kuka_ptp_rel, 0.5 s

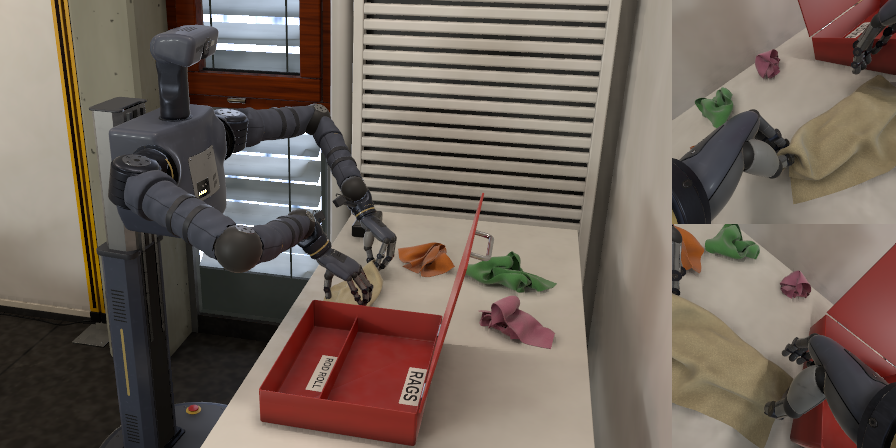R joints 78 23 -101 112 -146 77 -83, 489 7 857, 2 8 -100, 100 8 2, 77, tips 15 0 124, 21 93 125, 4 93 125, -12 94 122, -27 91 108. L joints 81 67 -110 115 47 -29 61, 498 224 842, -2 -26 -97, -97 24 -5, 0, tips 15 -37 124, 21 -51 126, 2 -47 125, -12 -46 122, -27 -49 109. Torso joints 678. Base. Camera 1031 -1624 1747, -31 87 -38, 94 33 0

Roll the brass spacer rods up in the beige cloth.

R: PTP_REL {A1 -1.19, A2 -2.56, A3 -2.08, A4 -2.51, A5 -1.25, A6 2.68, A7 0.62}
R: GRIP(81.9)
R: SET_thumb({thumb_x -0.1, thumb_y -2.4, thumb_z 0.0})
R: SET_index({index_x 0.0, index_y 1.8, index_z 0.0})
R: SET_middle({middle_x 0.0, middle_y 3.3, middle_z 0.0})
R: SET_ring({ring_x 0.0, ring_y 1.8, ring_z 0.0})
R: SET_little({little_x -0.2, little_y 2.0, little_z -0.9})
